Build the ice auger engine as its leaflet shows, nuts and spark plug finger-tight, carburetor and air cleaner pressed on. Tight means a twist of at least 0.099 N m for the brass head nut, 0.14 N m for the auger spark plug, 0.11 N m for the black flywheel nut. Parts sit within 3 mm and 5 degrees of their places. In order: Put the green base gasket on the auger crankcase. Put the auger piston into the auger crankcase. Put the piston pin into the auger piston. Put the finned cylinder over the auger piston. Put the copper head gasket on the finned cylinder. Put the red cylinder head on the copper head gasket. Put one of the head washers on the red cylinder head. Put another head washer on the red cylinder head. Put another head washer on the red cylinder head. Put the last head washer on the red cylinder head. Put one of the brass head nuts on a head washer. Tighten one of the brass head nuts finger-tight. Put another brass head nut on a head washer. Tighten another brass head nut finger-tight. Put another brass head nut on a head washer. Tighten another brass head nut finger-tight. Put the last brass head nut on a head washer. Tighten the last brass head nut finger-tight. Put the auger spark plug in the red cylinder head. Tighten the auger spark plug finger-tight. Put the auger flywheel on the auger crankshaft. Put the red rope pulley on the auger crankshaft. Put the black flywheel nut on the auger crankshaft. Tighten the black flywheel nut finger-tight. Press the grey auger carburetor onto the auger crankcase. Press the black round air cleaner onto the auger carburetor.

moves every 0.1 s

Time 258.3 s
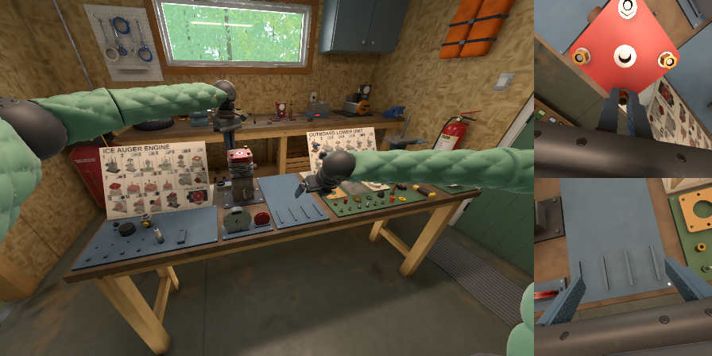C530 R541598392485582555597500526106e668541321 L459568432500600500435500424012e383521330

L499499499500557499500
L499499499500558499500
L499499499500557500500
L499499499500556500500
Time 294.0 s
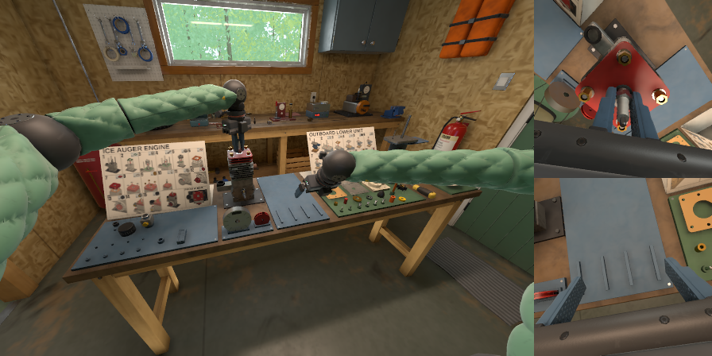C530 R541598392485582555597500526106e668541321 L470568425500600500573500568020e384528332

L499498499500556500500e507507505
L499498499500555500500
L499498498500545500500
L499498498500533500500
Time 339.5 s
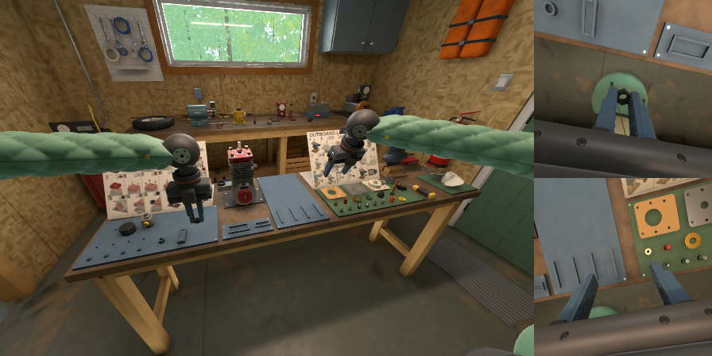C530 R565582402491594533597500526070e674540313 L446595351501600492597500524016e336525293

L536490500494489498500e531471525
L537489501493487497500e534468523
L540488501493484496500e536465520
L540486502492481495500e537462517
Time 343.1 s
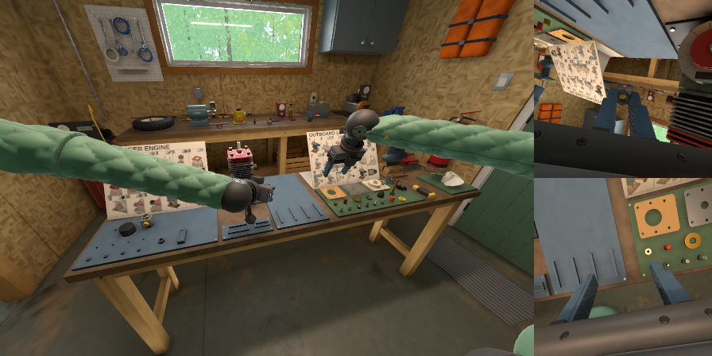C530 R564582402491594533597500526070e673540313 L501589389538540583409500542016e364519319

L490511502506486497500e507534515
L489512501506486498500e508530514
L488511500506486498500
L488510499506487499500
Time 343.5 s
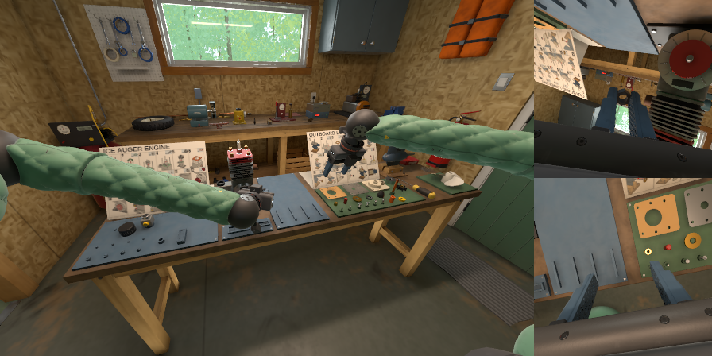C530 R564582402491594533597500526070e673540312 L497594390524533591403500525016e366531324

L488510497505487499500
L488509497505488499500e514515511
L489509496505488499500e514512511
L489508495504489500500e515510510
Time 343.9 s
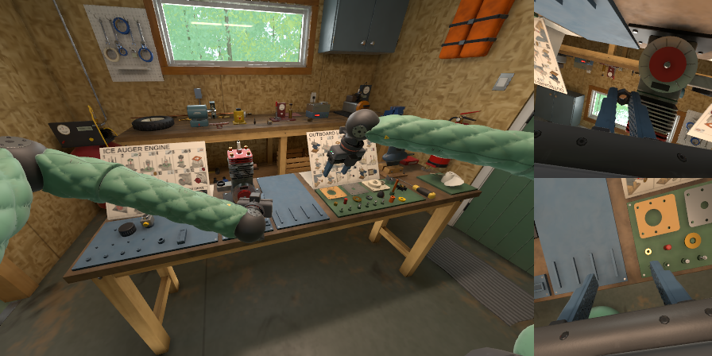C530 R564582402491594533597500526070e673539313 L491599388505525597400500505016e371537328

L488507494504489500500e513509509
L489506494504490500500e514506509
L490506493503491500500e514506508
L490505493503491500500e511507507
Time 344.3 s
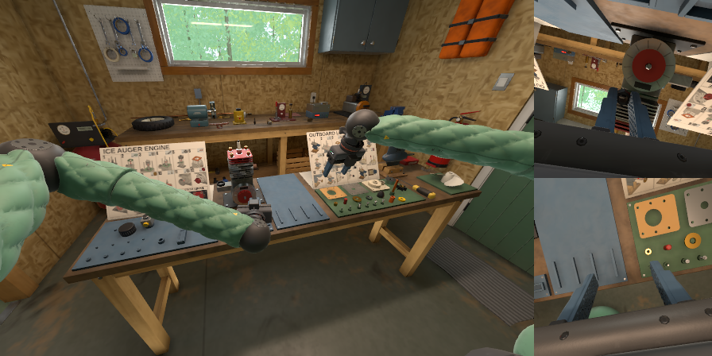C530 R564582402491594533597500526070e673540313 L487602387493520598400500493016e376539331

L491505493503492501500e512506507
L492503494503493501500e513502507
L492502494502493500500e509504505
L493502494502494500500e510503505
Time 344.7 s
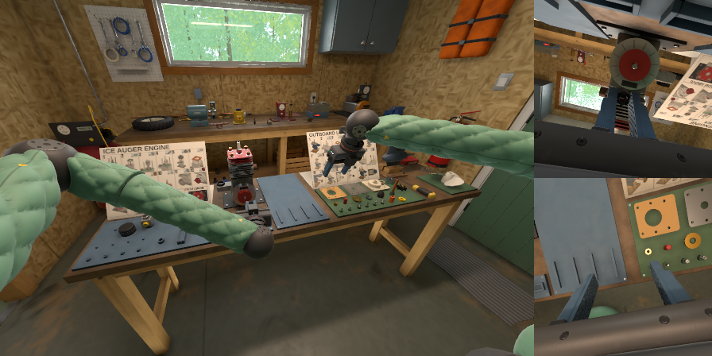C530 R564582402491594533597500526070e673539313 L483604384481517597402500481016e380540333

L494502494502495500500
L495499495502496500500
L495501495501496501500e505504503
L496499496e505500502
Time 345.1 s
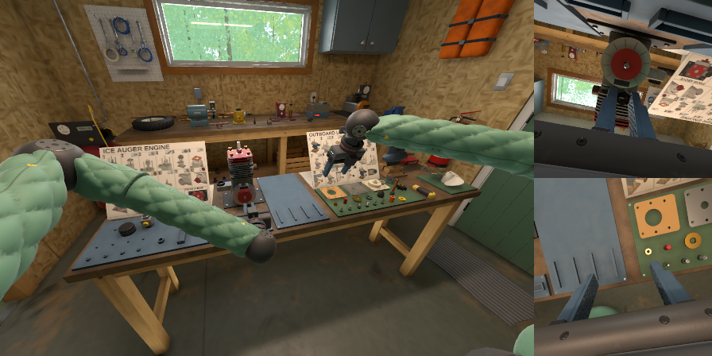C530 R564582402491594533597500526070e673540313 L482605382476514596403500476016e382541334

L498499497500498500500e504501502
hold
hold
L499499499
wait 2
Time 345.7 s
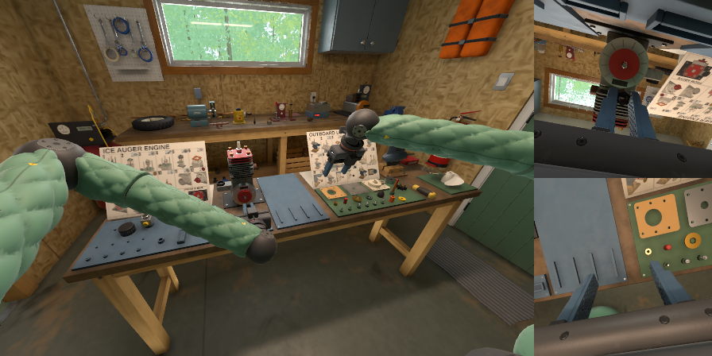C530 R564582402491594533597500526070e673539313 L481605382475514596403500474016e383540335

L498501505
L496505513
L493508521
L492510525
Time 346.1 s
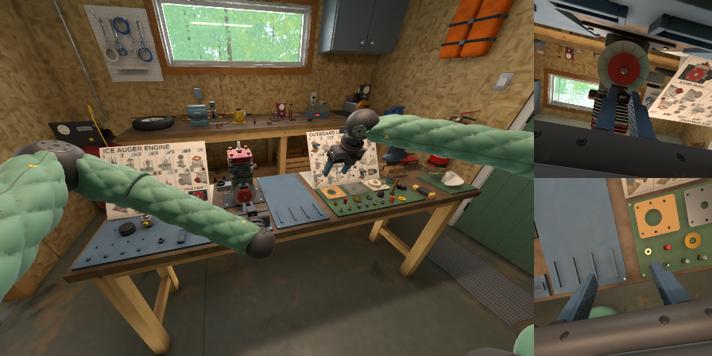C530 R564582402491594533597500526070e673539313 L480607387474514596403500474016e382541334

L492510525
L493509522
L495507517e501504501
L497504511e504502502
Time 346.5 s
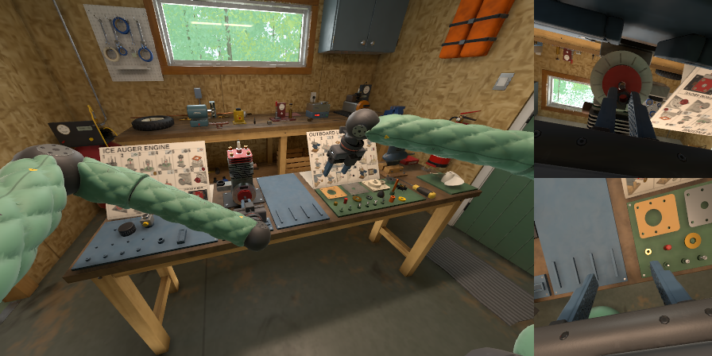C530 R564582402491594533597500526070e673539312 L477611397474514596403500474016e381543334

L498501505
hold
hold
hold
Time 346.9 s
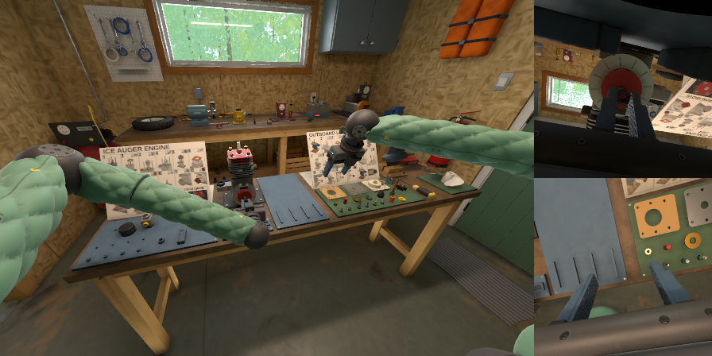C530 R564582402491594533597500526070e673540312 L477613399475514596403500474016e381543334

L499498503501500500500
L498498507
L498498508
L498498507499500504500
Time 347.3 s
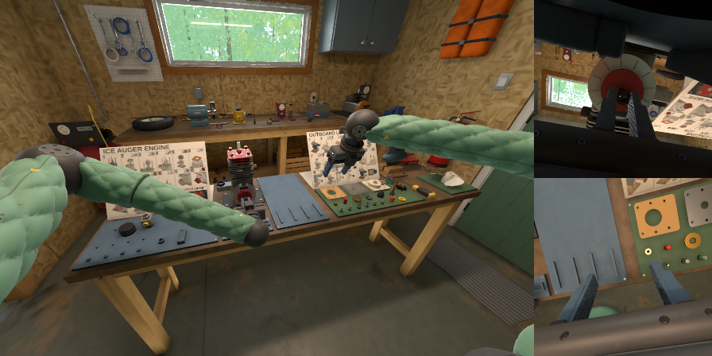C530 R564582402491594533597500526070e673540312 L476613401474514596403500474016e381543334

L499498503494503522500
L500498500489507542500e535452507
L500498499487509552500
L500498499486509554500
